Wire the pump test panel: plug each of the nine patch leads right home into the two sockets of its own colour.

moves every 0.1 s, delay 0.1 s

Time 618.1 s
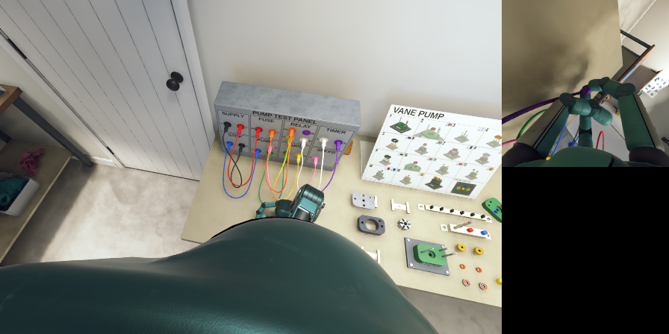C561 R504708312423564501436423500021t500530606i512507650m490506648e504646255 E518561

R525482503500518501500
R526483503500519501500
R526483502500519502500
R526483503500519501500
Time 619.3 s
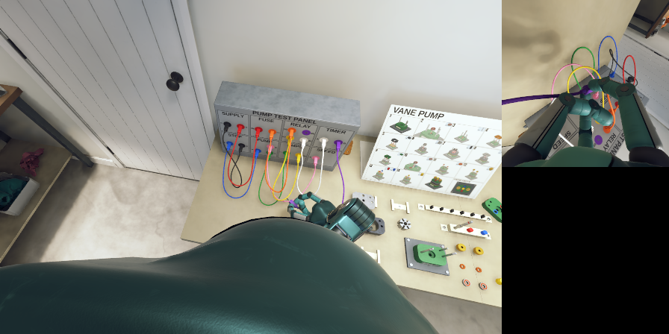C561 R531686318446561558458421545021t500530606i512507650m490506648e505646250 E518561

R510483510501519500500
R507483512500519501500
R504482515500519501500
R501481519501519500500
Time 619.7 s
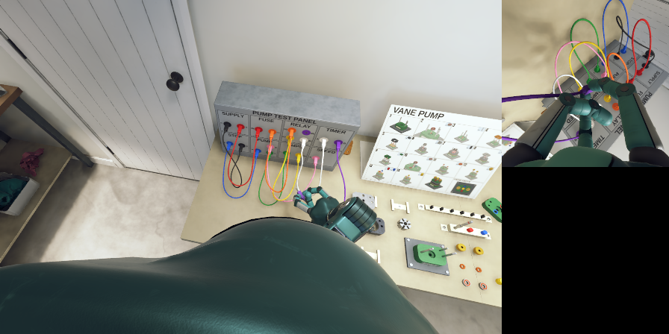C561 R536679322464561571473420554021t500530607i512507650m490506648e503647249 E518561

R499481522501519500500
R498481525501519500500
R499481528501519500500
R499482533501519501500
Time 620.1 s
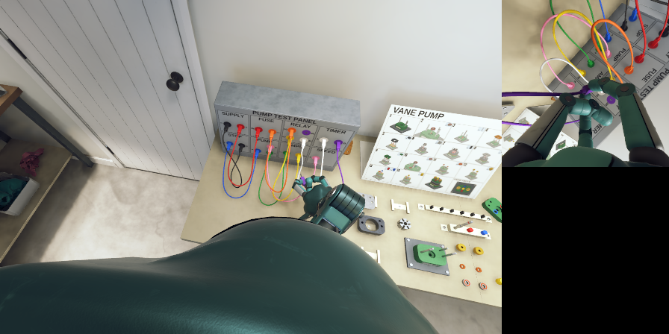C561 R537671331485560579488420559021t500530606i512507650m490506648e503647250 E518561

R500484538500519501500
R501486540500518500500
R501488540500516500500
R501491534501512500500
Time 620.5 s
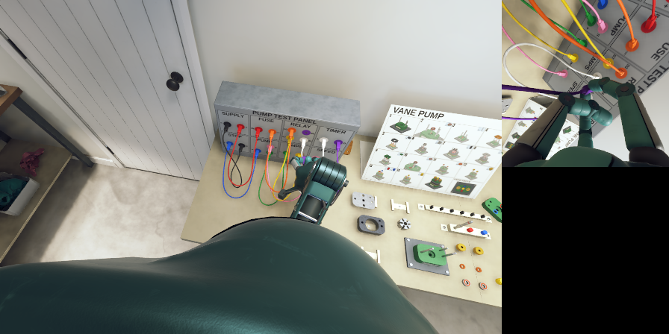C561 R537664346506560580504420560021t500530606i512507650m490506648e506645259 E518561

R501493526501508500500
R502496516500505500500
R502498510
R501500506
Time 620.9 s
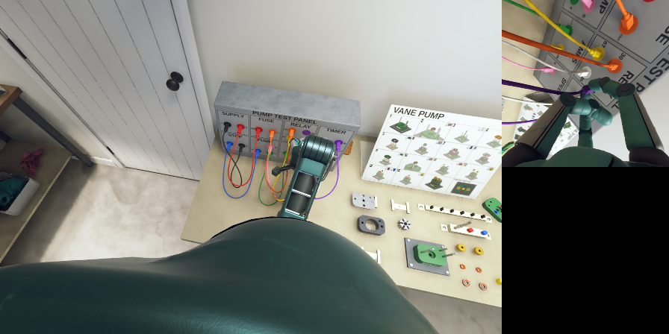C561 R539661357517559579512419558021t500530606i512507650m490506648e508643268 E518561

R501500504
hold
hold
hold
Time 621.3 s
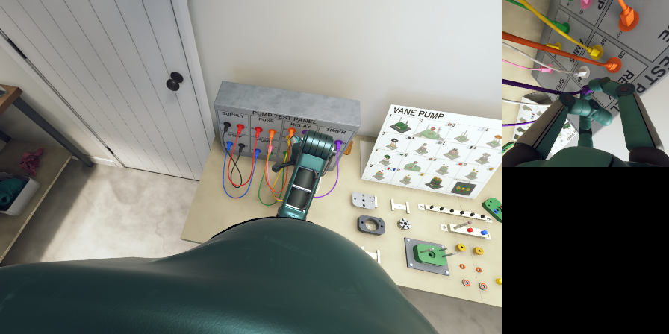C561 R539661359518559578512420558021t500530606i512507650m490506648e508642270 E518561

R500500500
R500500502498500501500
R500499503
R500499504498500501500
R501500504
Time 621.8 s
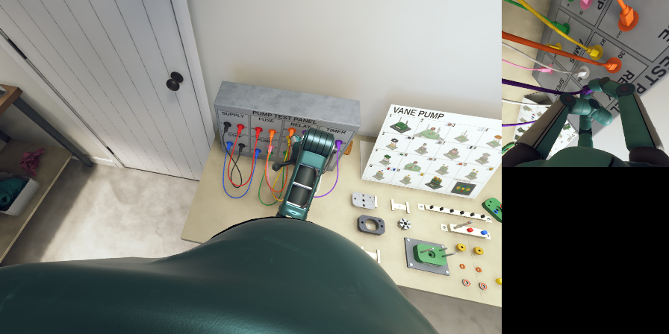C561 R539661360517561577513421559021t500530607i512507650m490506648e509642271 E518561

R501500505
R501500505
R501500506
R502500506
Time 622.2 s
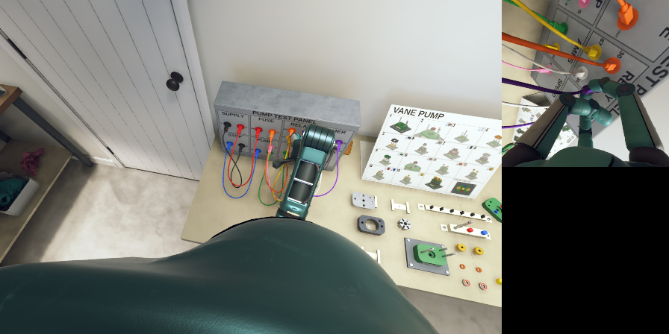C561 R539661362517562577514421560021t500530606i512507650m490506648e510641273 E518561

R502500506
R501499507
R501499508
R502500510
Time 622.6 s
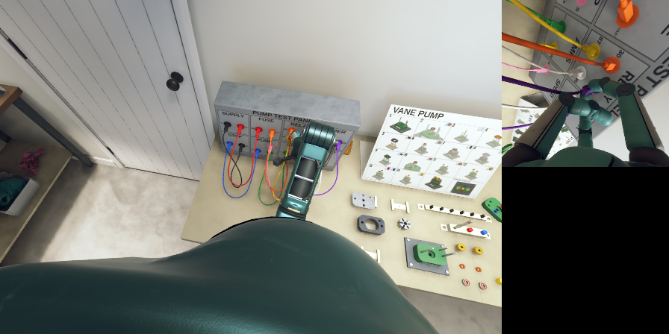C561 R540661364517562577514422560020t500530606i513507649m490506648e510640276 E518561

R502501511
R502501511
R502500512
R503500514
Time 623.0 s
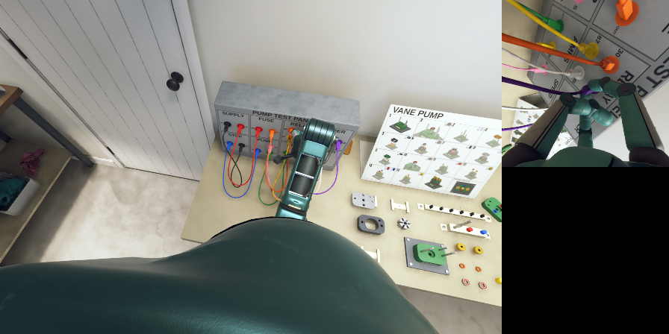C560 R540661366517562577514422561020t500530606i513507649m490506647e511639278 E518561

R503500516t500500499
R503500518
R501502504500500500500t500500501
Rt500500501
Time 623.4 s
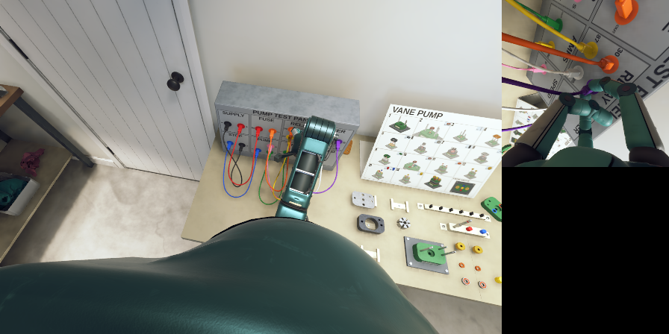C560 R541661368517562576514422561021t500530606i513507649m491505647e512639280 E518561

hold
hold
R500500502
hold
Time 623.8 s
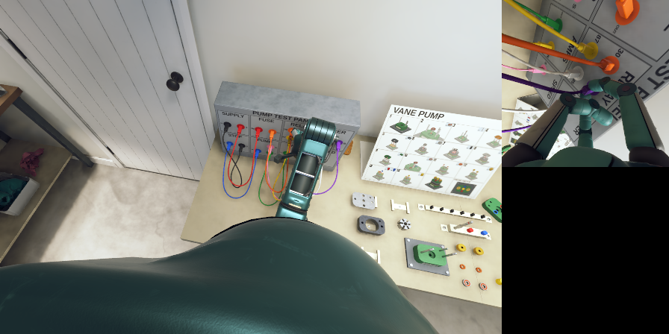C561 R541662366516562576514422561021t500530607i513507649m490506647e511639277 E518561

R500499501
R499499497
R499500496
R499500496
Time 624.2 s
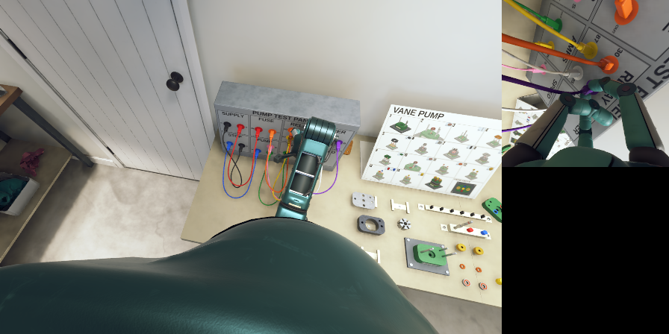C561 R540661366517562576514422561021t500530606i513507649m490506648e511639277 E518561

hold
hold
Ri500500498m500500497
Ri509505498m491505498
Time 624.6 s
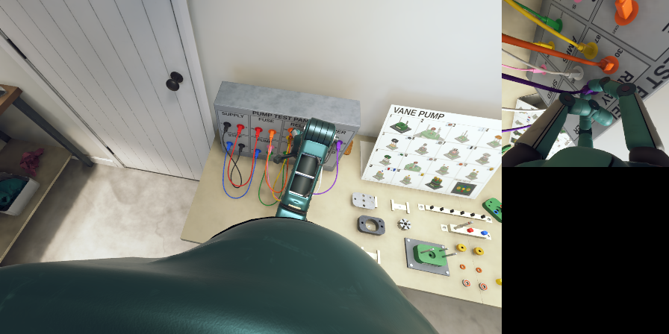C561 R540661365517562576514422561021t500530607i513508649m490506648e510639276 E518561

Rt500499498
Ri509505498m491505498
Ri505503503m492505503
Ri500500504m497502505
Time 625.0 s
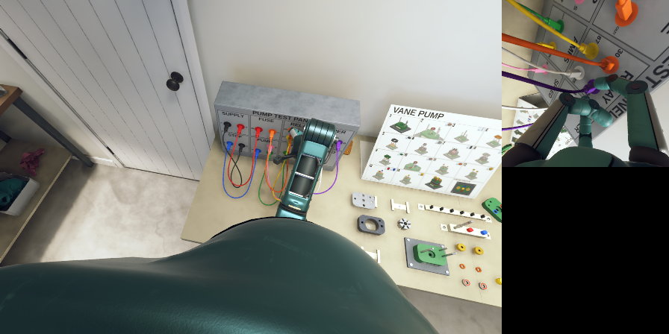C561 R540661365517562576514422561034t500529605i522513647m481511645e511640276 E518561

Ri497498504m502499504
Rt500500501i497498502m502499503
Rt500501502m501499503
Ri499500501
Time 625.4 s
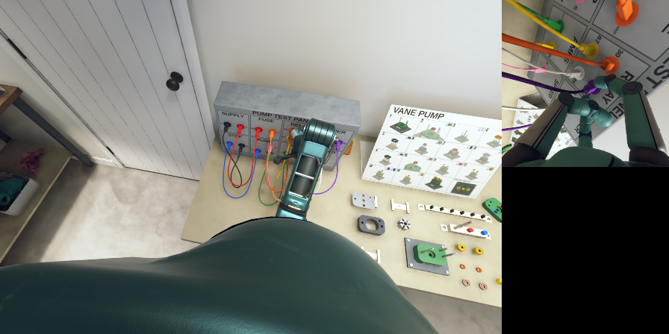C561 R540661365517562576514422561034t500529605i521512652m480512651e510640276 E518561

hold
hold
R499498497
R498496492501500500500
R495495485503500499500
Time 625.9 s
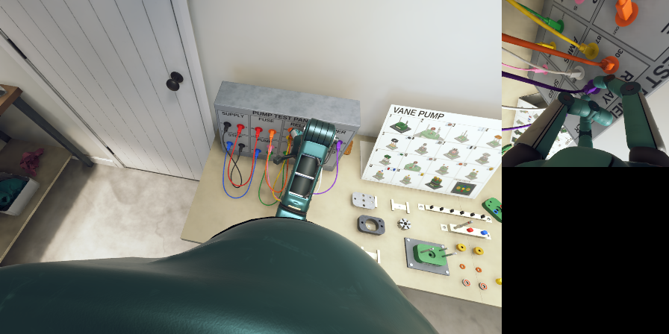C561 R540661364517562576514422561035t500530606i520512652m479512653e510640276 E518561

R491496478505499499500
R485499470508499498500
R480503465510500498500
R472508464509500498500
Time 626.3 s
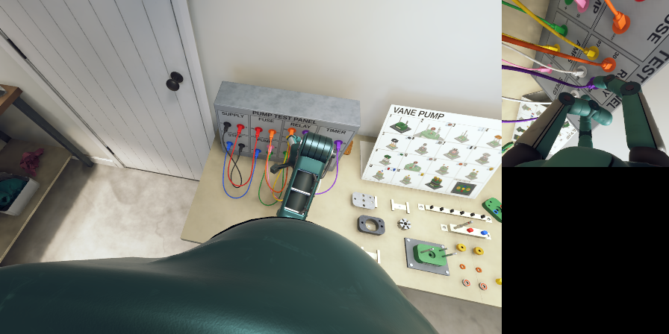C561 R536659356517557581512418556035t500530607i520512652m480512653e506644266 E518561

R465511465506500499500
R459513469501500500500
R455514473497500500500
R452514476494499501500
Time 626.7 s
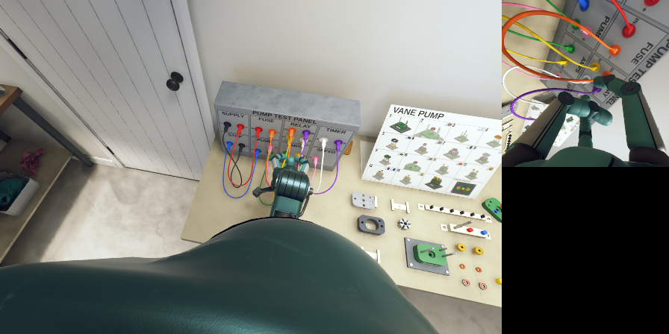C561 R523663342518550585511413549035t500530606i520512652m480512653e498647244 E518561

R451514476492499502500
R451513475492500502500
R452514473493500501500
R453515472495500501500
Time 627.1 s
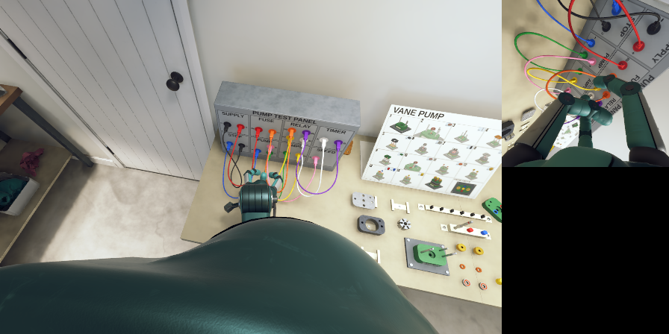C561 R502669332517558580512418557035t500530607i520512652m480512653e498647235 E518561

R454516470496499501500
R455515469497499501500
R456514469
R460511472499500501500
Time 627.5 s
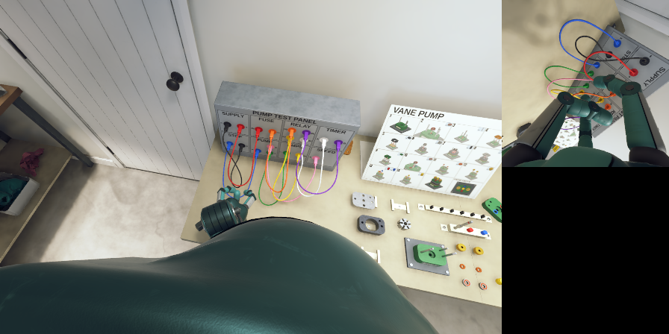C561 R483675320517562576512422561035t500530607i520512652m480512653e504646231 E518561

R465508476
R473505483498500501500
R482503489
R491501495
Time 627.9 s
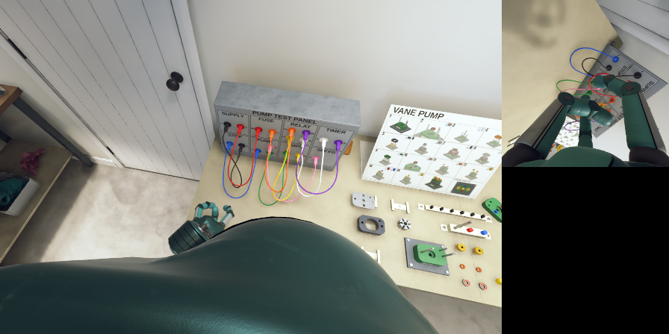C561 R468679310517563575513423562035t500530606i520512652m480512653e508646234 E518561

hold
hold
hold
hold
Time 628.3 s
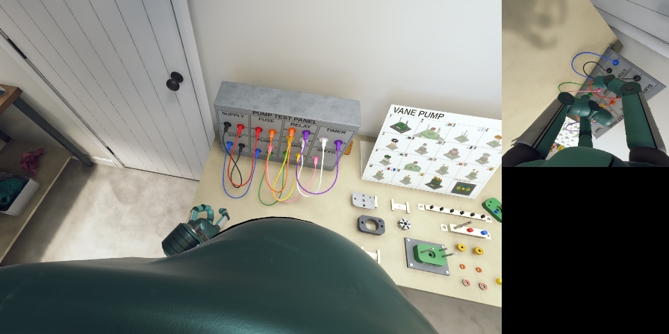C561 R466679308517564575513423563035t500530607i520512652m480512653e508646235 E518561

hold
hold
hold
hold
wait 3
